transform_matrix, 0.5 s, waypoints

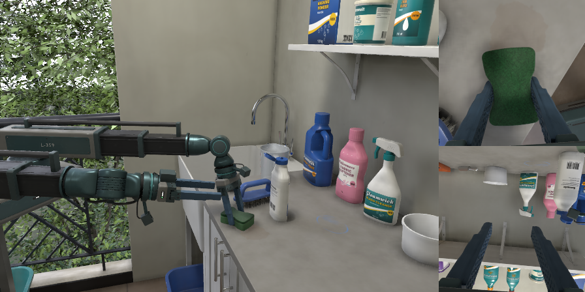R 727 208 1117, 72 67 -17, -68 73 1, 56. L 691 423 929, 29 -5 -96, -17 -99 0, 47. Camera 1113 -463 1468, -46 84 -29, 88 48 1
right matrix: -0.127 -0.681 0.721 0.727 -0.110 0.732 0.672 0.208 -0.986 0.006 -0.168 1.117; gripper: 0.056
left matrix: 0.944 -0.166 0.286 0.691 -0.160 -0.986 -0.047 0.423 0.290 -0.001 -0.957 0.929; gripper: 0.047

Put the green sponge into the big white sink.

right matrix: -0.127 -0.681 0.721 0.728 -0.111 0.732 0.672 0.208 -0.986 0.006 -0.169 1.117
left matrix: 0.861 -0.167 0.480 0.677 -0.145 -0.986 -0.082 0.426 0.487 0.001 -0.873 0.949; gripper: 0.038
